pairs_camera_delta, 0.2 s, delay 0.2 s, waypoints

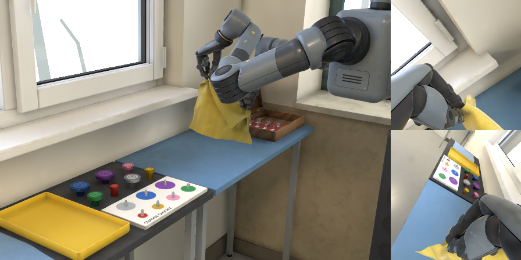R 183 -84 1740, -4 95 30, -73 17 -66, 0, tips 15 38 124, 23 46 123, 6 48 125, -14 43 56. L 48 -196 1778, -3 95 30, 86 18 -48, 0, tips 15 -38 124, 24 -50 125, 6 -48 124, -14 -42 56. Base. Camera 618, 3 -95 -30

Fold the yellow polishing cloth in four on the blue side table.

R: position x=+1 y=+11 z=+5 rotation rx=+0.0 ry=+0.0 rz=+0.1 thumb thumb_x=+8 thumb_y=+41 thumb_z=-22 index index_x=-1 index_y=-19 index_z=-10 middle middle_x=+0 middle_y=-20 middle_z=-13 ring ring_x=+0 ring_y=+0 ring_z=+0 | L: position x=+1 y=+13 z=+5 rotation rx=+0.4 ry=+0.1 rz=+0.6 thumb thumb_x=+8 thumb_y=-41 thumb_z=-22 index index_x=-2 index_y=+24 index_z=-12 middle middle_x=+0 middle_y=+18 middle_z=-12 ring ring_x=+0 ring_y=+0 ring_z=+0 | base forward=+0 left=+0 turn_left=-0.1
